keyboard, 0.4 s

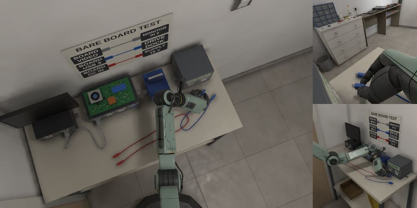R 215 1373 413, 35 74 57, 79 9 -60, 0, tips 20 43 148, 22 68 150, 8 54 77, -13 51 69. Camera 1418, 0 97 26, 100 0 0

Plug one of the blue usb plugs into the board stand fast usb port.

> a42 r16 s22 i5 q7 j12 thumb 0 7 -3 index 1 -6 -2 middle 0 2 -2 ring 0 1 -1
